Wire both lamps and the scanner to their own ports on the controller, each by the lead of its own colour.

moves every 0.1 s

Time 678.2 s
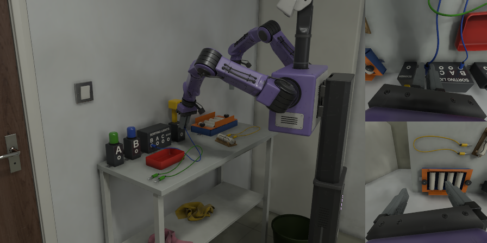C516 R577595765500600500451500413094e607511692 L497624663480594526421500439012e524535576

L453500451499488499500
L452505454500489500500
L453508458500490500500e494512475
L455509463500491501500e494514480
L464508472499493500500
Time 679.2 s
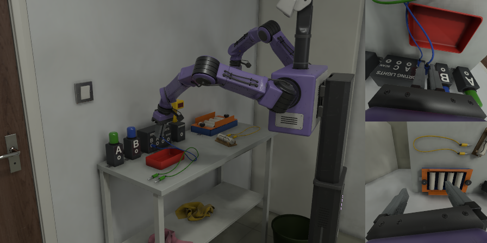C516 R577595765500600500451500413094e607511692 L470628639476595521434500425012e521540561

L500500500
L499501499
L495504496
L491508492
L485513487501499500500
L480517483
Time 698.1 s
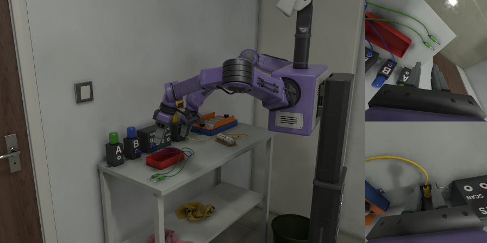C516 R501645694475595521435500424028e582544689 L473614582469595507479500402028e542538516

hold
hold
hold
R504491498
R509482494
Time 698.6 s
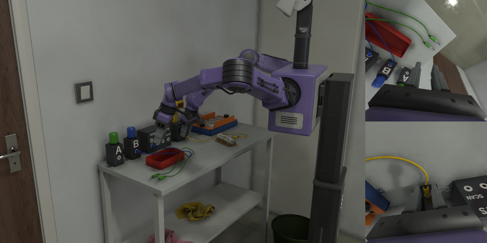C516 R501645694475595521435500424028e582544689 L473615582469595507479500402028e542538516

R519472491500497500500
R530469489500492500500
R539472490500486500500
R544479491500481500500
R546487495500478499500e530466518
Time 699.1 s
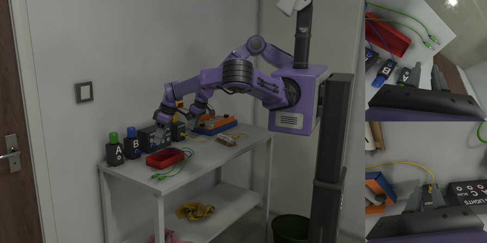C516 R513633690472594517446500416028e591526689 L473615582469595507479500402028e542538516

R544491498500476499500e530473523
R541494501500476499500e530480528
R537495504500476500500
R534497507500476500500
R531497509500477500500
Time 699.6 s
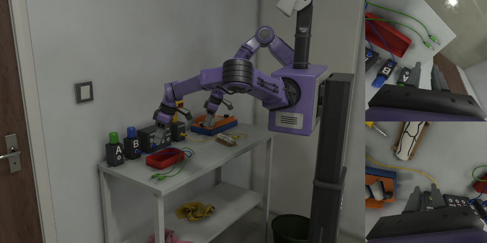C516 R531630690468594507480500402028e604516700 L473615582469595507479500402028e542538516

R530499511500477499500
R530499512500477499500
R531500514500477499500
R532500515500476500500
R532501516500477500500
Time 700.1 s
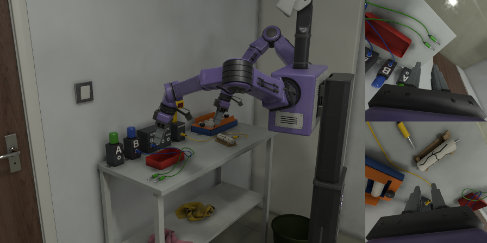C516 R544630696468595495515500401028e619518718 L473615582469595507479500402028e542538516

R533501516500477500500e545523542
R533501515500477500500e546526537
R533503515500476499500e547528533
R534506515500476499500e545529527
R534509514500477499500e543530523
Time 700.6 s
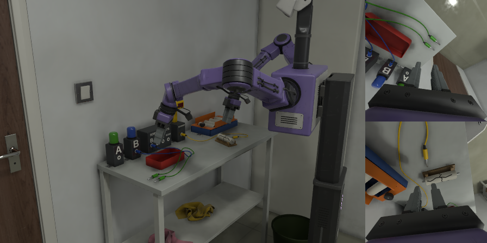C516 R559631703472595484549500413028e639530734 L473615582469595507479500402028e542538516

R536514514500478500500
R535518513501479500500
R530519510501483500500
R522516507500488500500
R512510503
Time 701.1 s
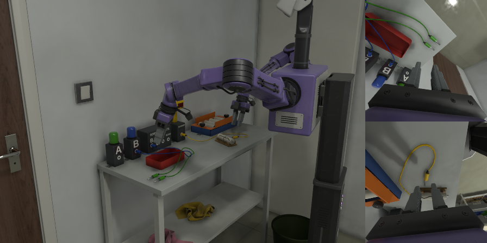C516 R573637708477594477572501430028e654541740 L473614582469595507479500402028e542538516

R505505501
hold
hold
hold
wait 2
R500499501
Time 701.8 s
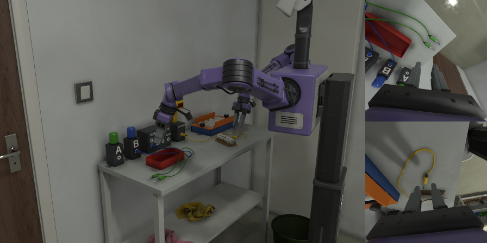C516 R574639708477594476573500432028e655542740 L473614582469595507479500402028e542538516

hold
hold
hold
R499503499500502500500
R498506498500505500500
R497510497500510500500
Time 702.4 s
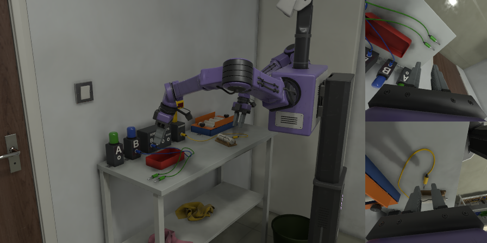C516 R574639708477594477571500430028e654542740 L473614582469595507479500402028e542538516

R497511496500515499500
R497513496500518499500
R497513496500519500500e479488495
R496513496500518500500e480491496
R497513497500515500500
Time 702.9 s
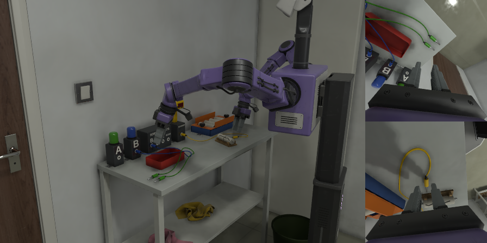C516 R572645707473595483552500414028e646537738 L473615582469595507479500402028e542538516

R498515498500510500500
R499518498
R499519499
R499517499
R500511500
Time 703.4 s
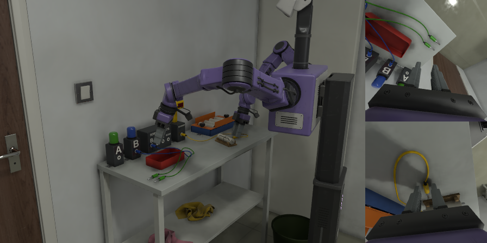C516 R571652706471595486544500410028e639539738 L473614582469595507479500402028e542538516

hold
hold
hold
R500500500500500500472
R500500500
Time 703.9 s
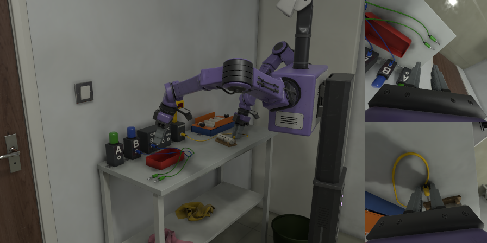C516 R571654706471595486544500410013e638539738 L473614582469595507479500402028e542538516

hold
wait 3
R500492500
R500482500
R500466500e521484496
R500455500e529482495
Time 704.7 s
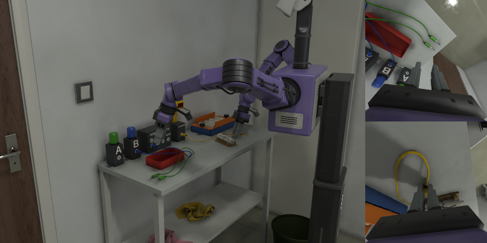C516 R571648706471595486544500410013e641536738 L473615582469595507479500402028e542538516

R500448500e535484494
R501450499e533486493
R501459499e526489493
R500471500e517493495
R500484500e510498498
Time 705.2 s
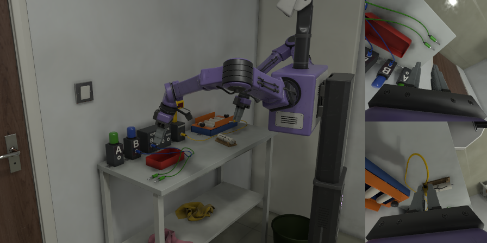C516 R572629706471595486544500410013e654530735 L473614582469595507479500402028e542538516

hold
hold
hold
B501500501
B501500509
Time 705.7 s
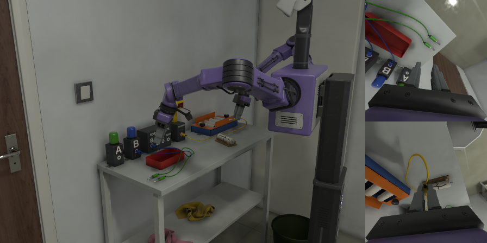C516 R571627706471595486544500410013e655530735 L473614582469595507479500402028e542538516

B500500524
R499500499 L500500499 B499500542
R499499498 L500500497 B500500556
R499499497501500500500 B500500567
B500500572
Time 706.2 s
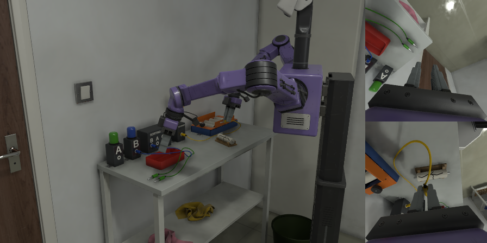C516 R555627693474595481559500419013e636530736 L480615553468595501496500400028e557538503

L500500499 B500500573
B500500567
B500500558
B500500545
R500500501 L500500502 B500500529
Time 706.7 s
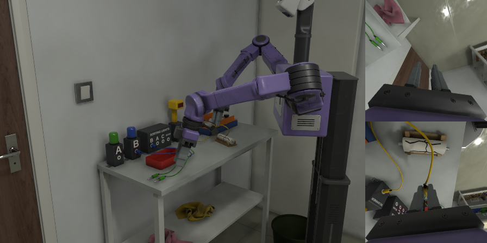C516 R539627674479595476575500434013e607530733 L496614522468595495517501401028e583538488

R500500502 B500500512
L499500503
hold
hold
hold
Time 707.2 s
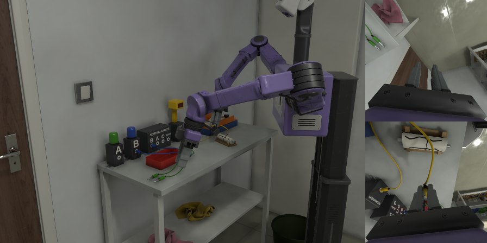C516 R539627674479595476575500434013e605530733 L496614522468595494518500402028e585537488

L500500499
R500500500
hold
hold
hold
hold
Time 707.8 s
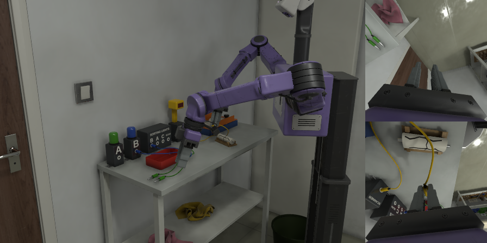C516 R539627674479595476575500434013e605530733 L496614522468595494518500402028e585537488

R496500500500503500500
R491501500500507500500
R484501500500512500500
R480501500500516500500
R478501500500519500500
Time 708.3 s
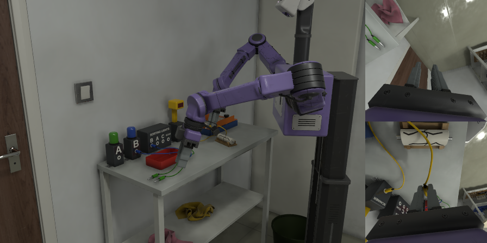C516 R534628674476595479567500426013e600527729 L496614522468595494518500402028e585537488

R478502501500521500500e479484478
R480502502500522501500e480485477
R481503502500522501500
R482502501500522501500
R483503501500522500500
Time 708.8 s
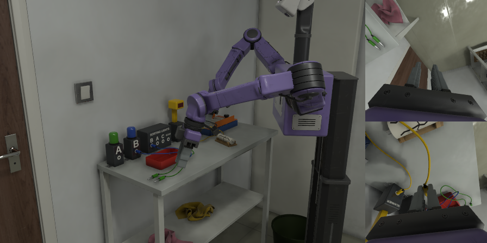C516 R525629675470595488539500408013e591520718 L496614522468595494518500402028e585537488

R484503501500523500500
R485504501500523500500
R485504502500522500500
R486504502499522500500e484494472
R485504502499522501500e485496473
